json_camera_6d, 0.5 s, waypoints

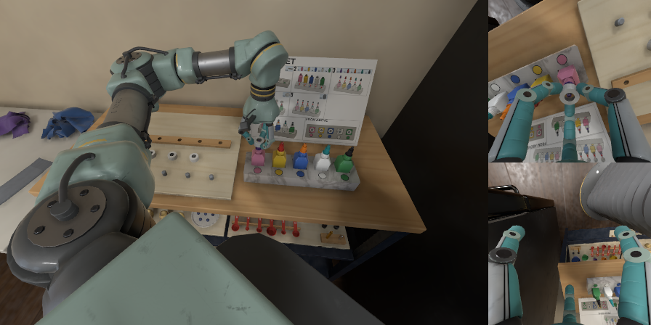R 395 192 205, 0 66 75, -76 -49 43, 142, tips 0 -82 147, 71 41 147, -71 41 147. L 44 -66 597, 0 66 75, -100 2 -2, 27, tips 0 21 146, 18 -10 146, -20 -12 146. Base. Head 41 49. Camera 1404, 0 -66 -75
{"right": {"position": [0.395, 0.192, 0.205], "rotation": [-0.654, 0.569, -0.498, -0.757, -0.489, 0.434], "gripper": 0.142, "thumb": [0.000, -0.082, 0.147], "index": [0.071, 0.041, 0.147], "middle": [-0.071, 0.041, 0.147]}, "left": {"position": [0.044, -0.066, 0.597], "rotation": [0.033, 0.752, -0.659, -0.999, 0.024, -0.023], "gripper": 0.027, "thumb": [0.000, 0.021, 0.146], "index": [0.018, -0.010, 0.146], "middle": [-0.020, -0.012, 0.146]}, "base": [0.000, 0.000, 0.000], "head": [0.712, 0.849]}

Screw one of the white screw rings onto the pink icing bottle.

{"right": {"position": [0.395, 0.192, 0.205], "rotation": [-0.647, 0.574, -0.503, -0.763, -0.485, 0.428], "gripper": 0.142, "thumb": [0.000, -0.082, 0.147], "index": [0.071, 0.041, 0.147], "middle": [-0.071, 0.041, 0.147]}, "left": {"position": [0.044, -0.051, 0.613], "rotation": [-0.029, 0.751, -0.659, -1.000, -0.023, 0.018], "gripper": 0.012, "thumb": [0.000, 0.009, 0.142], "index": [0.004, -0.003, 0.139], "middle": [-0.006, -0.004, 0.140]}, "base": [0.000, 0.000, -0.001], "head": [0.710, 0.849]}
